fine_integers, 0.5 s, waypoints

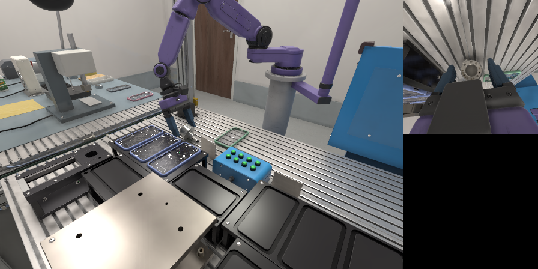R 442 198 34, -30 28 -91, -68 -74 0, 76. Camera 420 839 387, -6 -86 -51, -100 7 0
44178,19814,3447,-27241,10620,5929,7579

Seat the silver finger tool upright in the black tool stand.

44192,19819,3436,-27249,10608,5916,3579
